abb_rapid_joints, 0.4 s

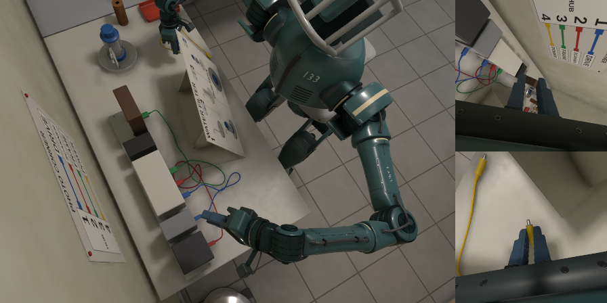R joints 114 113 -122 120 -92 82 58, 263 -446 70, 3 20 -98, 75 64 16, 10. L joints 98 60 -80 90 122 -57 -127, 567 206 352, 43 -72 -55, 21 -52 83, 19. Torso joints 348. Base. Camera 643 289 1134, -26 -23 -94, -80 59 7
T_ROB_R: MoveAbsJ [113.5,112.6,-122.3,119.8,-91.5,81.9,58.0], vmax, fine, tool0;
T_ROB_R: g_MoveTo 9.5;
T_ROB_L: MoveAbsJ [97.6,59.5,-79.8,89.8,121.8,-56.9,-127.1], vmax, fine, tool0;
T_ROB_L: g_MoveTo 18.7;
Set_torso [347.9];
Set_base [0.0,0.0,0.0];

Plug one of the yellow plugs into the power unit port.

T_ROB_R: MoveAbsJ [113.1,102.4,-120.1,114.6,-88.4,81.2,28.1], vmax, fine, tool0;
T_ROB_R: g_MoveTo 0.0;
Set_base [0.0,-0.1,0.0];
